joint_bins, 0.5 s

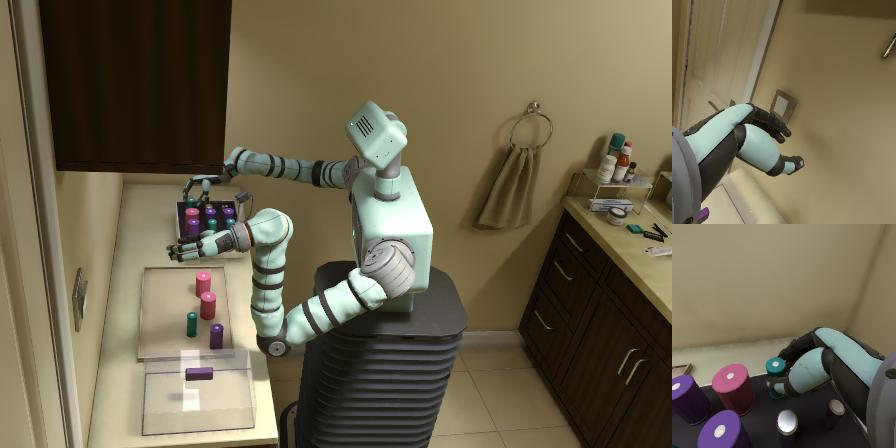R joints 21 60 -3 108 73 -59 82, 558 -325 956, 31 64 -70, 91 -42 2, 19, tips 12 22 105, 18 54 106, 3 53 106. L joints 56 14 10 132 32 -130 128, 541 266 1212, 89 -30 -33, -35 -93 -11, 31, tips 13 -17 104, 18 -61 105, 4 -61 105. Torso joints 227. Base. Camera 432 1388 2013, -16 -83 -53, -99 10 14

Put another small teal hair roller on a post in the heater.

127 126 127 127 126 130 126 15 128 128 128 128 128 128 128 128 128 128 128 128 128 128 128 128 99 128 128 128 128 128 128 128 128 128 128 128 128 128
